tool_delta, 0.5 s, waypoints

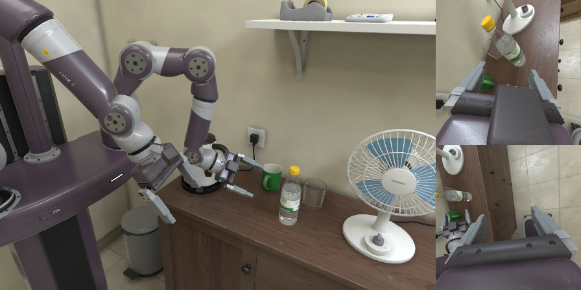R -79 373 501, 46 89 4, -47 28 -83, 94. L 118 509 792, 88 48 1, -33 63 -70, 94. Camera 1476, 0 43 90, 100 0 0

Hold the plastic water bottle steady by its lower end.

R510484520477468499500 L485532543505498432500
